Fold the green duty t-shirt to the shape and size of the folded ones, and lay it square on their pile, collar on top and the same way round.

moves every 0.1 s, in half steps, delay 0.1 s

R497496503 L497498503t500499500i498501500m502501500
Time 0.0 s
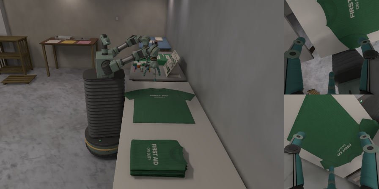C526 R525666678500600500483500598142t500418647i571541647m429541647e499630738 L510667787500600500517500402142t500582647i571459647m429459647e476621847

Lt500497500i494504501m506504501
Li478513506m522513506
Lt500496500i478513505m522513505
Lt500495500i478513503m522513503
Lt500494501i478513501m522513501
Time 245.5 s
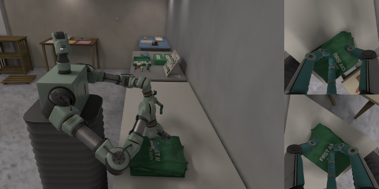C526 R529682463530595501405530497032t500455647i512507646m488507646e481651404 L527682543530595501595470503032t500545647i512494647m488493647e478647602

hold
hold
hold
hold
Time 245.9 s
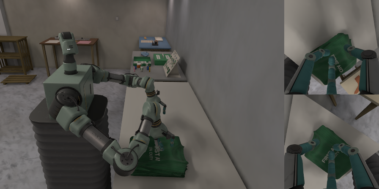C526 R529680463532595501405532497032t500455647i512507646m488507646e482651403 L526680543531595501595469503032t500545647i512494647m488493647e479647602

hold
hold
hold
hold
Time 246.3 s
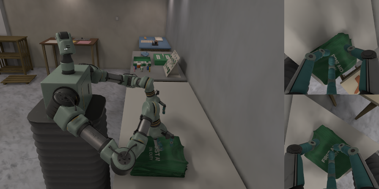C526 R531681463531595501405531497032t500455647i512507646m488507646e482651404 L528681543531595501595469503032t500545647i512494647m488493647e480647602

hold
hold
hold
hold
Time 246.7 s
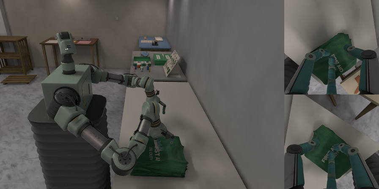C526 R530681463531595501405531497032t500455647i512507646m488507646e482651404 L527681543531595501595469503032t500545647i512494647m488493647e480647602

hold
Lt500521500m491494499
Lt500517501m486492502
Lt500525497m479488506
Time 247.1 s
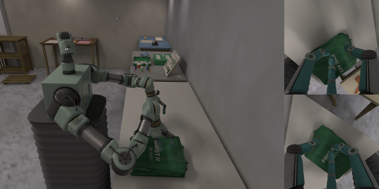C526 R530681463531595501405531497032t500455647i512507646m488507646e482651404 L527681543531595501595469503041t500555647i512494647m484491646e480647602

L496496501t500524495m479488505
Lt500521495m478487503
Lt500515496m478487500
Lt500511497m478487498
